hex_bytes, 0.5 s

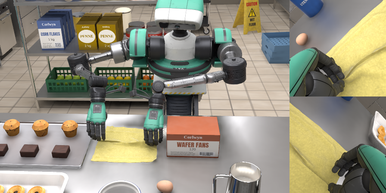R -204 830 1189, -2 100 1, 0 1 -100, 21, tips 15 29 125, 21 64 126, 4 65 126, -13 65 122, -28 66 110. L -9 851 1165, 0 100 0, 22 0 98, 0, tips 16 -41 122, 21 -56 124, 4 -56 124, -12 -53 122, -27 -55 109. Camera 872, -2 48 88, 100 4 0

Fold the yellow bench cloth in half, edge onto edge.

800800800800800800B0380080380C8007EC7F58008168037F38388008008008007F7800810800800800FFF800800800800800800800800800800800800800800800
